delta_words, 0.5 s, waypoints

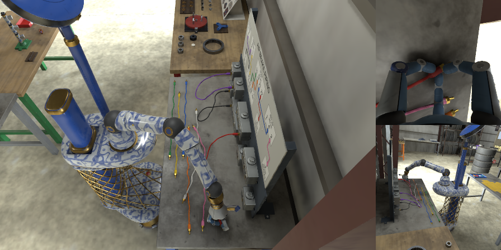R 126 1302 337, 17 92 -36, -58 -20 -79, 15, tips 0 -15 131, 15 10 127, -12 8 131. Base. Camera 1305, -2 81 59, 100 3 0

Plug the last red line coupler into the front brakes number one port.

R up 3 tipnear 15 tipright 7 close 15t500505498i495497502m508494495
